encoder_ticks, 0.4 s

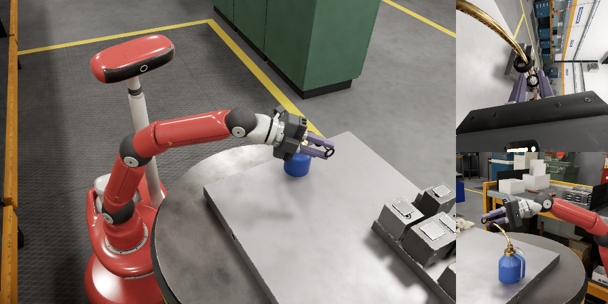R joints -37 18 20 51 -1 37 77, 476 530 1083, 52 81 -26, 3 29 96, 24. Torso joints 192. Camera 1022 37 1706, -68 28 -67, 39 92 0
1630,2253,2279,2632,2035,2464,2924,24,192

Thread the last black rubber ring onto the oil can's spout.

1623,2241,2275,2651,2028,2456,2932,21,192
